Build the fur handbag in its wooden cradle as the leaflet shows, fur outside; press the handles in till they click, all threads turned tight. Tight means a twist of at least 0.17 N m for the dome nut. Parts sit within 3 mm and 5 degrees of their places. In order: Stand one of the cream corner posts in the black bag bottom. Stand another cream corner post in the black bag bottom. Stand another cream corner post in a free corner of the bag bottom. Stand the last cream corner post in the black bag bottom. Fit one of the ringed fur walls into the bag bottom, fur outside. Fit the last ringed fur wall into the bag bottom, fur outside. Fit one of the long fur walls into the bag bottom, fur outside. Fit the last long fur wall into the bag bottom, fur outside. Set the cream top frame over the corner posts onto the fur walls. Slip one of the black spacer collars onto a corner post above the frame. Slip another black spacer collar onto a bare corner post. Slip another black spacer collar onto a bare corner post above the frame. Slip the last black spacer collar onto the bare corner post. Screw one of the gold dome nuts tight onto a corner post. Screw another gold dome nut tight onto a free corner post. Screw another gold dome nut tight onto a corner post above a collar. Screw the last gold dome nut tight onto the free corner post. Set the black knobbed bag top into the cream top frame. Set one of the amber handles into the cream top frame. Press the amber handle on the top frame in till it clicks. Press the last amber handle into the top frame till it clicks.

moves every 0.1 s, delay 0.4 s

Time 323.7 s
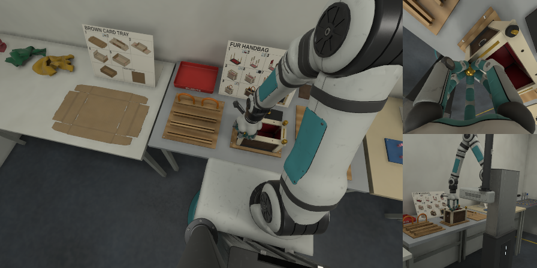C566 R548696336500600500588500453015t500484646i515496646m508513647r492512646l486496646e548538300

R500499499500509500500m487477482
hold
hold
Rt500512493i481508488m490483488r510483488l519507488
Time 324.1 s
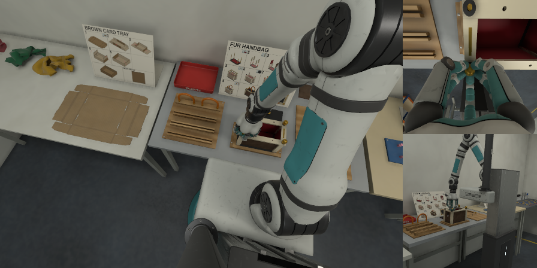C566 R548696336500600499531500405014t500483646i515496646m508512647r492512646l485496646e549538301

Rt500504498i494502497m497495497r503495497l506502497
Rt500499500i501500500m501500500r499500500l499500500
hold
Rt500499500m500500499r499500500
Ri500500499m500500499r500500499l499500499
Rt500497499i502499499m501502499r498502499l497499499
Rt500496499i503499499m502502499r498503499l496499499
Rt500497500m502502500r498503500
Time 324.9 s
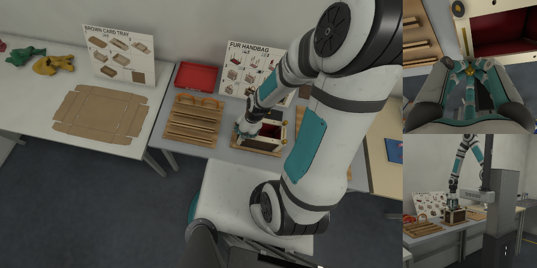C566 R548696336500600499524499403019t500481646i517495647m510514647r491514647l484495647e549538301

Rt500500501i502499500
R501499498501496500500m502502501r498501501l499499501
R501499498501477500500t500501500m501502500l499499501
R500498499501459500500m501501500
R500498500500451500500t500499500i500499500r499501500
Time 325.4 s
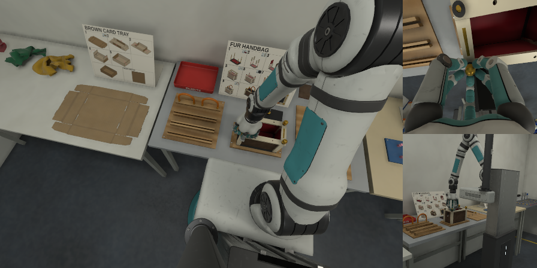C566 R548696336500600499524499403025t500478646i520494646m511516646r489517646l480494646e549538301

R501499499500449500500
R501499499500448501500
R501499499500448501500
R501499499500448500500
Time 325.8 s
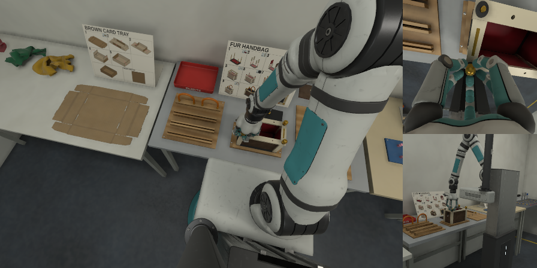C566 R548696336500600500561500421027t500479646i521494646m513518647r488517647l479493646e549538300

R501500499500448500500
R500499499500447500500
R501499499500447500500
R501499498500448500500
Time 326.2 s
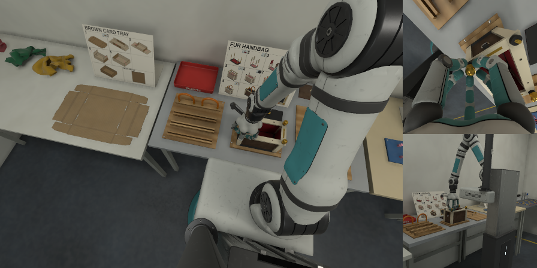C566 R548695336499600500599501488028t500478646i521493646m513518647r487518646l479493647e549538300

R501500498500448500500
R500499499500448500500
R500499499500448500500
R501499499500448500500
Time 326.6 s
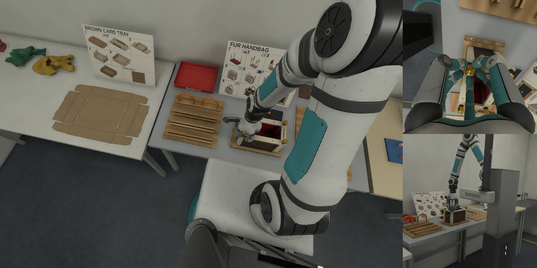C566 R548695336500600500578500562028t500478646i521493646m513518647r487518647l479493647e549538300

R501499499500448500500
R501499499500448500500
R501499499500448500500
R501500499500448500500
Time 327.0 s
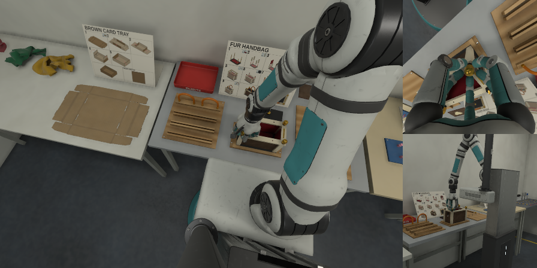C566 R548695336500600500511500599028t500478646i521493646m513518647r487518647l479493647e548538300

R500500499500448500500
R500499499500448500500
R501499498500448500500
R501499498500448500500
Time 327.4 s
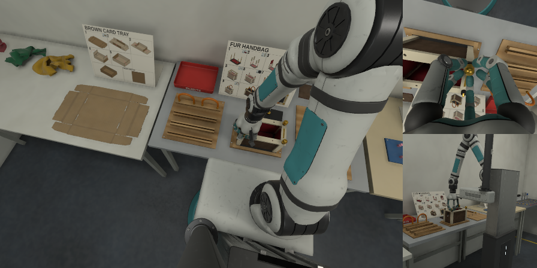C566 R548695336501600500437500578028t500478646i521493646m513518647r487518647l479493647e548538300

R501499499500448500500
R501499499500448500500
R501499499500448500500
R501499499500448500500
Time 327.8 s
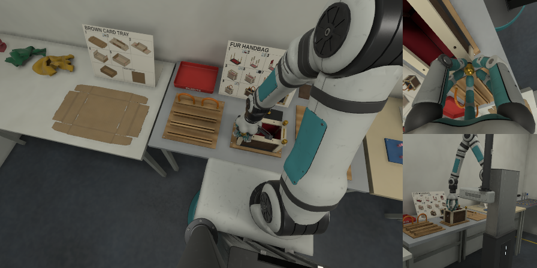C566 R548696336501600500400501510028t500478646i521493646m513518647r487518647l479493647e548538300

R501499499500463500500
R501499499500485500500
hold
Rm500499500
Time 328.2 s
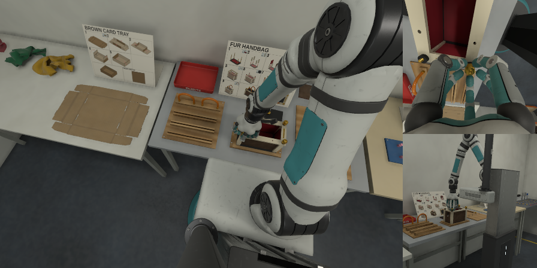C566 R548695336501600500423500436028t500478646i521493646m513518647r487518647l479493647e548538300

Rt500504500i497501500m498497500r502497500l504501500
R500500498i496501500m497496500r503496500l505501500
Rt500505500m497496500
Rt500505500i496502500m497496500r503496500l505502500
R501499499t500499500i501500500m497496500r503496500l505502500
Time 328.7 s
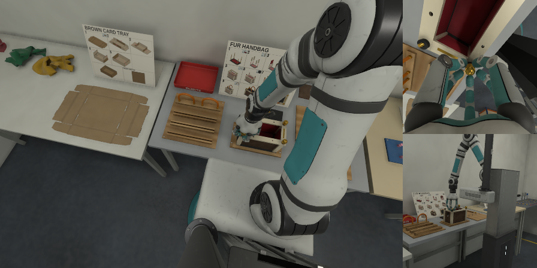C566 R548695337501600500440500420028t500478646i521493646m513518647r487518647l479493647e548538300

Ri501500500m499499500r503496500l505502500
Rt500507497i492502496m495493495r504494496l507502496
Rt500515493i482506490m489485489r510486489l516506489
Rt500519490i475508485m485479483r514481484l523508483
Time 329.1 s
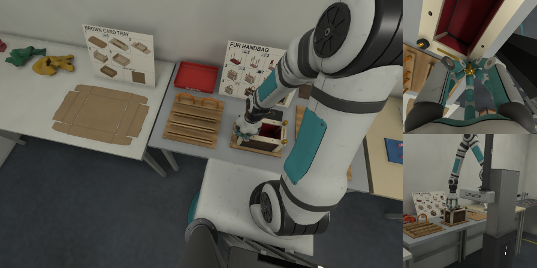C566 R548696336501600500440500420019t500482647i518494647m510514647r490514647l484494647e548538300

Rt500515492i481506489m488483488r511485488l518506488
R501499498500515500500i482506489
R501499498500537500500
R501499498500549500500i483507489
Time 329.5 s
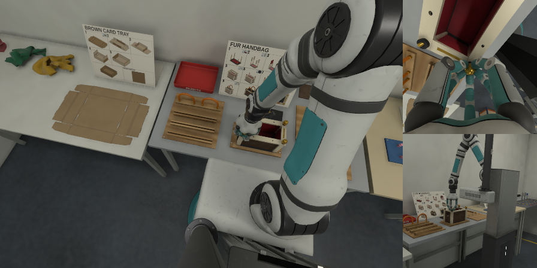C566 R548696336501600500440500420016t500483647i517494646m509513647r491512647l486495647e548538300

R501499498501552500500t500516491i480508487m487482485r512482486l520506486
R500499498501552500500t500519489i477509484m485479482r514479483l524507483
R500499498500552501500t500519488i476509483m484478481r515478482l525508482
R500499498500552501500m485478482r515479482
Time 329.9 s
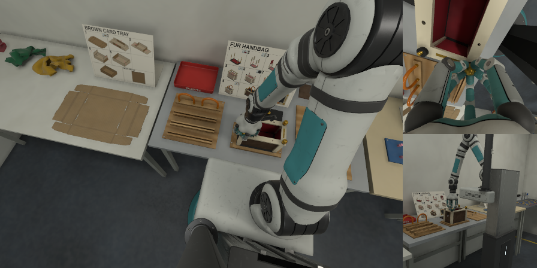C566 R548696336501600500421500439015t500483647i516494646m509513647r492512646l486496646e548538300

R500499498500552500500
R500498498500552500500
R500499498500552500500
R500499498500552500500
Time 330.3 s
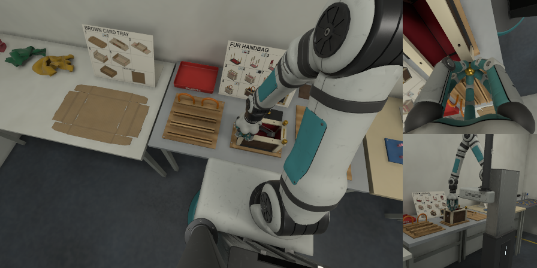C566 R548696336500600500401500513015t500483646i515495646m508513646r491512646l486495646e548538300

R500498498500552501500
R499499498500552501500
R499499498500552500500
R499498498500552500500t499519488i477509484r514479483l524508482
